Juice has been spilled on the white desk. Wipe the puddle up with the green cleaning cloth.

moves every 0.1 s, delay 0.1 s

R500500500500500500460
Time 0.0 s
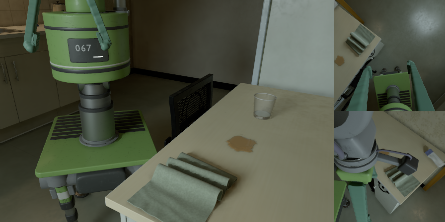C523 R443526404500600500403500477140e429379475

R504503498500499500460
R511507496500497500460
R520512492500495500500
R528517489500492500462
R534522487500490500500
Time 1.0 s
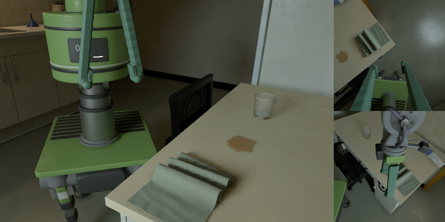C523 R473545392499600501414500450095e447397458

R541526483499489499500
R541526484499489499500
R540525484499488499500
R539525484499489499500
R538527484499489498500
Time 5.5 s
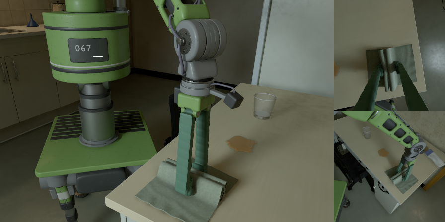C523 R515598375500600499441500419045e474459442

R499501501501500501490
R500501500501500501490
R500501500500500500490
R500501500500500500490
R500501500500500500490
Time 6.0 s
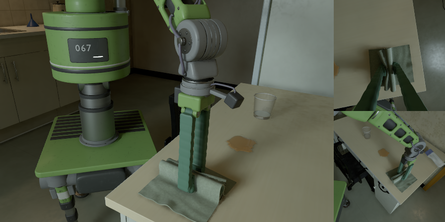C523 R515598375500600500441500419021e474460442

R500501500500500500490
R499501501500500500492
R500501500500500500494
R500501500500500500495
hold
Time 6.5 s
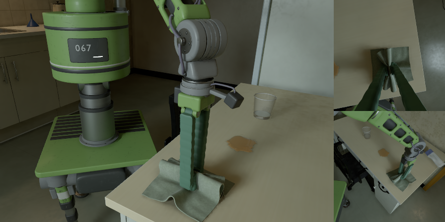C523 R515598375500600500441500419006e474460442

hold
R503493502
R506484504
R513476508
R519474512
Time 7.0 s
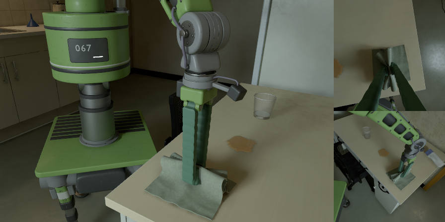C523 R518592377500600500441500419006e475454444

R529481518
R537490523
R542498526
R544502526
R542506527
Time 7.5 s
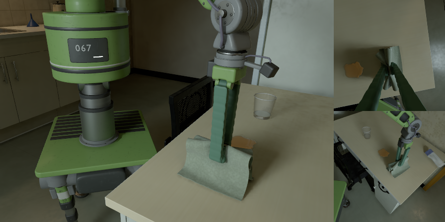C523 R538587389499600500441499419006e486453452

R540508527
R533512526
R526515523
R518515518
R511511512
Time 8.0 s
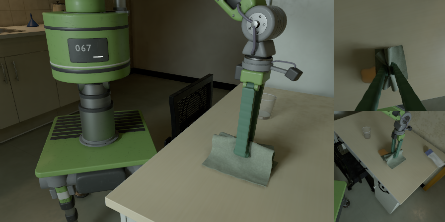C523 R555593402499600500441499419006e495462459

R505506506
hold
hold
hold
R500500500
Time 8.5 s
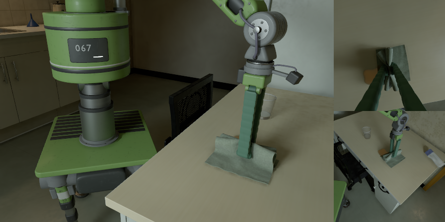C523 R556595403500600500441500419006e495463460

hold
R501501502
R504505506
R508509511
R512507516
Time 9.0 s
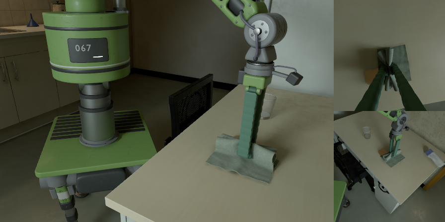C523 R558597406500600500441500419006e496464461

R513504518
R513502520
R514502520
R514502520
R514502520
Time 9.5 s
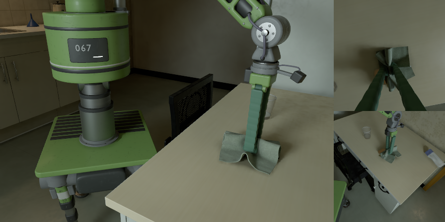C523 R566597416500600500441500419006e501463467

R514502520
R514502521
R513502520
R513502520
R514502520
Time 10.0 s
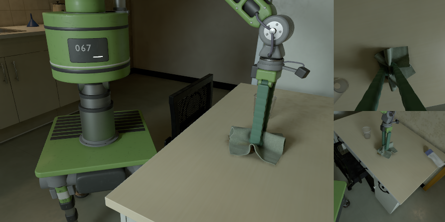C523 R573597427500600500441500419006e506463473

R513502521
R511502522
R507502523
R500502524
R494501523
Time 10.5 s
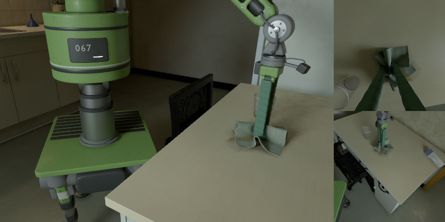C523 R578597438500600499441500419006e509460479

R488502521
R483502519
R480501515
R478502509
R478502498
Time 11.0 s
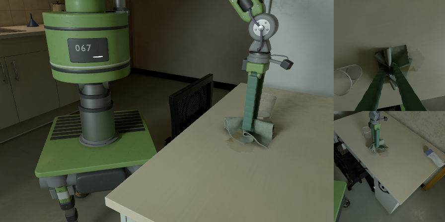C523 R570597447501600499441500419006e509447481

R479502489
R482502483
R484502481
R484501479
R484501479
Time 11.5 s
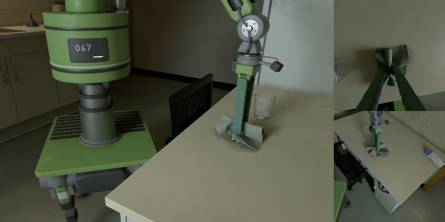C523 R561597439500600500441500419006e505445475

R485501479
R485501480
R485501480
R485501480
R485501479
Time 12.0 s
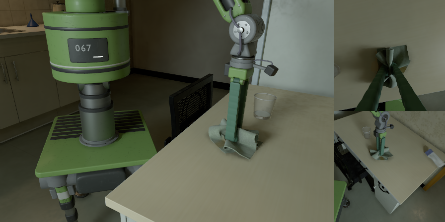C523 R552597428500600500441500419006e500445468

R486501480
R486501480
R486501480
R485501480
R486501481
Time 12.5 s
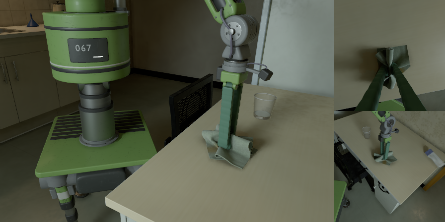C523 R545597418500600500441500419006e495445462

R487501482
R490501486
R495501492
hold
hold
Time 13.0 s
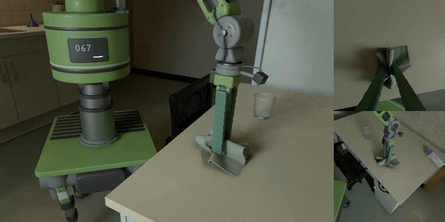C523 R540598412500600500441500419006e492446459

hold
R497494496
R494486491
R489478484
R485474477
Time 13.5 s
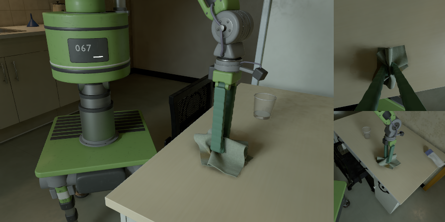C523 R537592408500600500441500419006e489442458

R479478469
R475486463
R472494460
R472499459
R474506461
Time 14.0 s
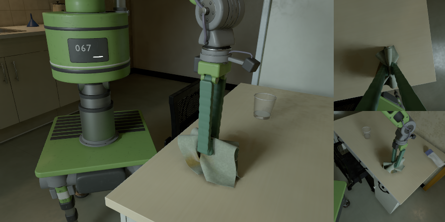C523 R524585388500600501441501419006e479443449

R477513465
R481518472
R485520479
R490519484
R493515489
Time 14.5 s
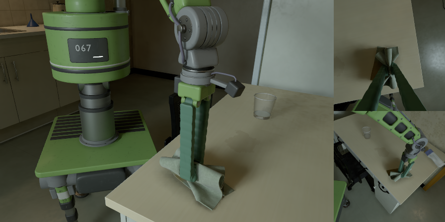C523 R514594374500600501441501419006e473457442

R496508495
R499503498
hold
hold
hold
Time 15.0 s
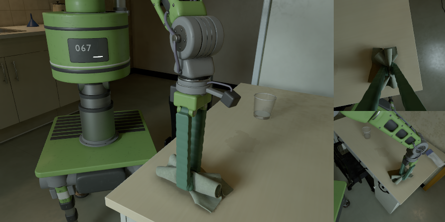C523 R513596373500600500441500419006e472459441

R500501501500500500540
R500501501500500500540
R500500500500500500540
R501500500500500500540
R501501501500500500540
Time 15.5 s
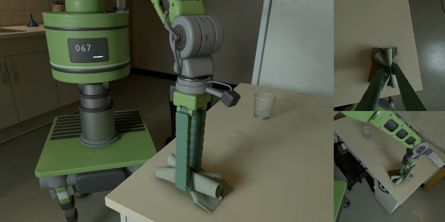C523 R513596373500600500441500419020e472459441

R500501501500500500540
R500500500500500500540
R500501500500500500540
R500501500500500500534
hold
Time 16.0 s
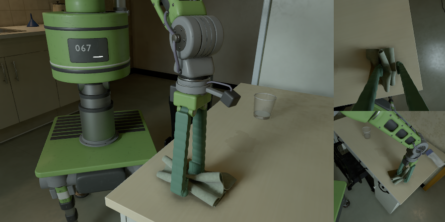C523 R513596373500600500441500419064e472459441

hold
hold
hold
hold
R501499500
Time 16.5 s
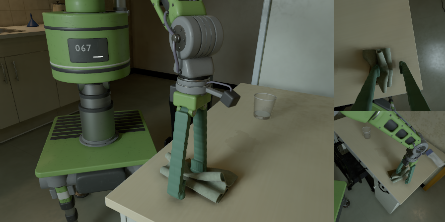C523 R513596373500600500441500419080e472459441

hold
R500498500
R500493500
R500486500
R500482501
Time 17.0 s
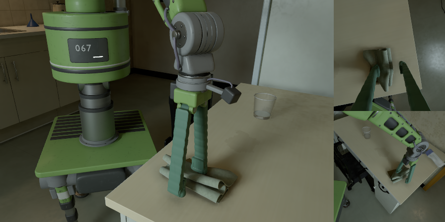C523 R513593373500600500441500419080e472456441

R500479500
R500471500
R500463500
R499458500
R500459500
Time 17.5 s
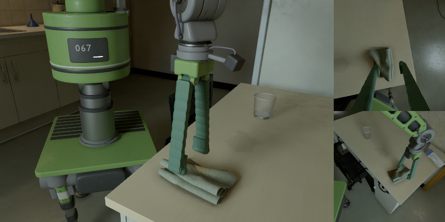C523 R513576373501600499441500419080e471442443

R500468500
R500479501
R500489500
hold
hold
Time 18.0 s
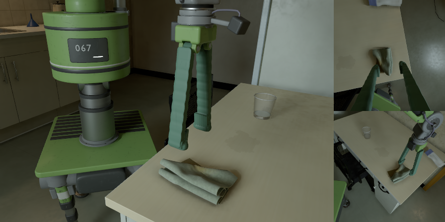C523 R513565373500600500441500419080e470435445

hold
hold
hold
hold
hold
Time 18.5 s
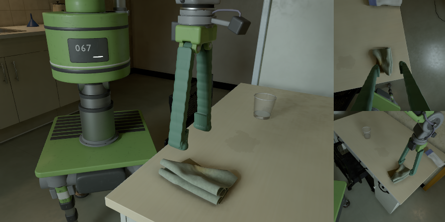C523 R513565373500600500441500419080e470435445

hold
hold
hold
hold
hold
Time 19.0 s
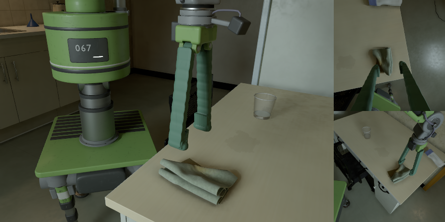C523 R513565373500600500441500419080e470435445

hold
hold
hold
hold
hold
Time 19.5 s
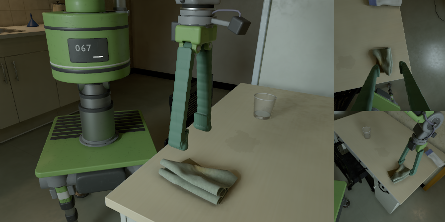C523 R513565373500600500441500419080e470435445

done
